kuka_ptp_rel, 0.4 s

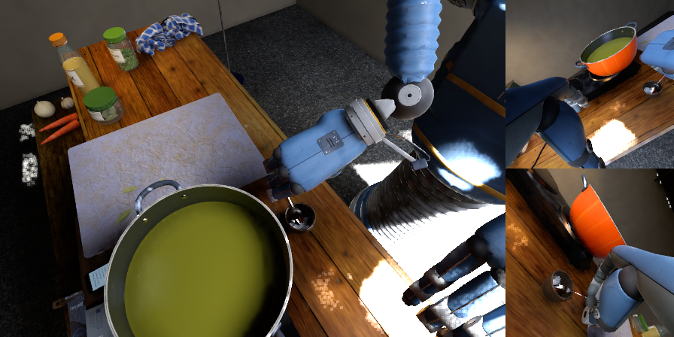R joints 135 3 37 106 -114 -57 98, 757 -107 71, 26 -38 -89, 97 10 24, 0, tips 29 62 176, 34 85 179, 11 71 105, -18 67 94. L joints 152 35 39 117 -86 -50 71, 643 215 189, 0 0 -100, -100 0 0, 154, tips 27 17 196, 37 -167 198, 7 -168 200, -22 -169 194. Torso joints 283. Camera 958 172 649, -24 -52 -82, -87 50 -6

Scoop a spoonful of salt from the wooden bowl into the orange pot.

R: PTP_REL {A1 -1.71, A2 6.52, A3 0.93, A4 1.94, A5 -5.34, A6 5.27, A7 7.01}
R: SET_thumb({thumb_x -0.9, thumb_y -0.8, thumb_z 1.0})
R: SET_middle({middle_x 0.0, middle_y 0.0, middle_z 1.2})
R: SET_ring({ring_x 0.0, ring_y -0.3, ring_z 0.5})
L: PTP_REL {A1 0.00, A2 0.12, A3 -0.05, A4 0.01, A5 -0.02, A6 0.04, A7 -0.08}
